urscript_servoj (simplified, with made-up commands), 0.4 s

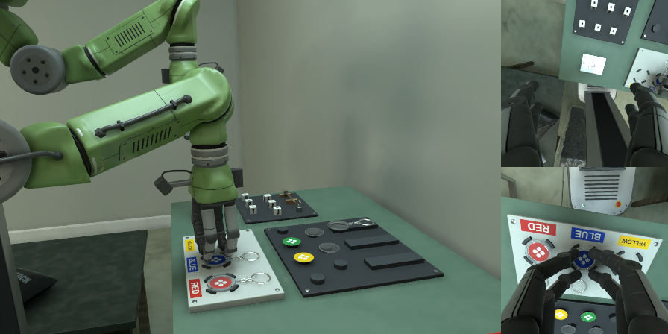R joints -19 -42 40 106 133 131 62, 288 -124 25, 0 0 -100, -1 100 0, 11, tips 18 -14 147, 18 13 146, -18 13 146, -18 -13 147. L joints -10 -66 93 91 105 165 -155, 317 154 192, 0 0 -100, 0 -100 0, 126, tips 18 74 147, 18 -74 147, -18 -74 147, -18 74 147. Torso joints 778. Base. Camera 131 -707 319, 35 90 -25, 93 -37 -3
right: servoj([-0.3395, -0.7365, 0.6905, 1.8583, 2.3162, 2.2791, 1.0773])
right: rq_move(232)
right: set_thumb([0.018, -0.014, 0.147])
right: set_index([0.018, 0.013, 0.146])
right: set_middle([-0.018, 0.013, 0.146])
right: set_ring([-0.018, -0.013, 0.147])
left: servoj([-0.1807, -1.1536, 1.6218, 1.5960, 1.8281, 2.8800, -2.7035])
left: rq_move(0)
left: set_thumb([0.018, 0.074, 0.147])
left: set_index([0.018, -0.074, 0.147])
left: set_middle([-0.018, -0.074, 0.147])
left: set_ring([-0.018, 0.074, 0.147])
set_torso([0.778])
set_base([0.000, 0.000, 0.0000])

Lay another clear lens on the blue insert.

right: servoj([-0.2241, -0.6085, 0.8139, 1.6859, 2.2067, 2.4363, 0.9058])
right: rq_move(180)
right: set_thumb([0.018, -0.026, 0.147])
right: set_index([0.018, 0.026, 0.146])
right: set_middle([-0.018, 0.026, 0.146])
right: set_ring([-0.018, -0.026, 0.147])
left: servoj([-0.1804, -1.1516, 1.6227, 1.5927, 1.8281, 2.8801, -2.7039])
set_base([0.000, 0.000, 0.0001])
